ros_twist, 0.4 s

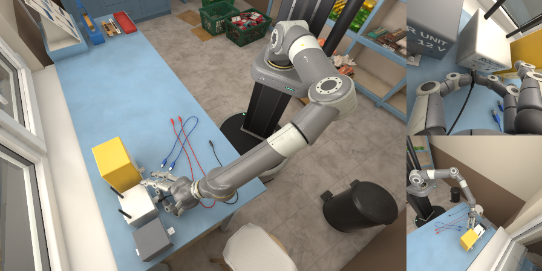R 801 -133 796, 41 -66 -63, -33 -75 58, 3, tips 0 -17 159, 30 95 176, 0 10 161, -30 95 176. Camera 896 117 1561, -46 -30 -84, -53 85 0

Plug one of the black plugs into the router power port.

twist: {linear: {x: 0.022, y: -0.010, z: 0.001}, angular: {x: 0.00, y: 0.00, z: 0.02}}
gripper: {position: 0.000}
thumb: {thumb_x: 0.000, thumb_y: 0.000, thumb_z: 0.000}
index: {index_x: 0.000, index_y: 0.000, index_z: 0.000}
middle: {middle_x: 0.000, middle_y: 0.000, middle_z: 0.000}
ring: {ring_x: 0.000, ring_y: 0.000, ring_z: 0.000}
